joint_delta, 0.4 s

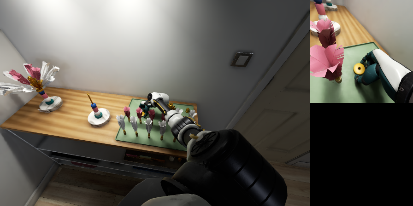R joints 24 31 54 60 -51 -14, 532 -428 820, 6 40 -91, 99 -15 0, 27, tips 15 18 124, 15 76 125, 6 43 74, -10 40 66, -22 40 59. Torso joints 447. Base. Head -46 46. Camera 48 -63 1551, 49 -50 -72, -72 -70 0

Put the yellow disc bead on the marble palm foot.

R499500502500500501481t500509499i501490499m500500497r500500497l501500497 B500500500 E501500
